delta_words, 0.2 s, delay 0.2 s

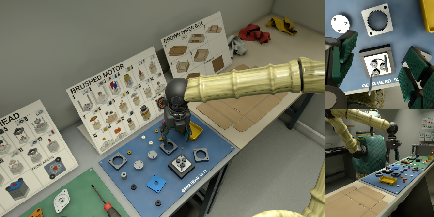R 55 762 553, 0 100 1, 98 0 20, 69. Camera 890, 1 74 67, 100 -1 0

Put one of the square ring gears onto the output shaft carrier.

R left 17 down 52 away 28 ccw 29
